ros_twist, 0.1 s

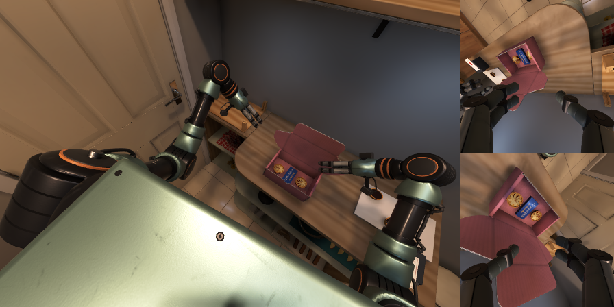R 528 -166 250, 21 58 -79, -63 70 34, 57, tips 0 -38 146, 12 37 146, -12 37 146. L 566 168 301, 21 -57 -79, 63 70 -34, 58, tips 0 38 146, 12 -37 147, -12 -37 147. Base. Camera 116 34 764, 47 25 -85, 48 -88 0

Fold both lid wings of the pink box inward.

right_twist: {linear: {x: 0.000, y: 0.000, z: 0.000}, angular: {x: 0.00, y: 0.00, z: 0.00}}
right_gripper: {position: 0.058}
right_thumb: {thumb_x: 0.000, thumb_y: 0.000, thumb_z: 0.000}
right_index: {index_x: 0.000, index_y: 0.000, index_z: 0.000}
right_middle: {middle_x: 0.000, middle_y: 0.000, middle_z: 0.000}
left_twist: {linear: {x: 0.000, y: 0.000, z: 0.000}, angular: {x: 0.00, y: 0.00, z: 0.00}}
left_gripper: {position: 0.058}
left_thumb: {thumb_x: 0.000, thumb_y: 0.000, thumb_z: 0.000}
left_index: {index_x: 0.000, index_y: 0.000, index_z: 0.000}
left_middle: {middle_x: 0.000, middle_y: 0.000, middle_z: 0.000}
cmd_vel: {linear: {x: 0.084, y: 0.062}, angular: {z: -0.47}}
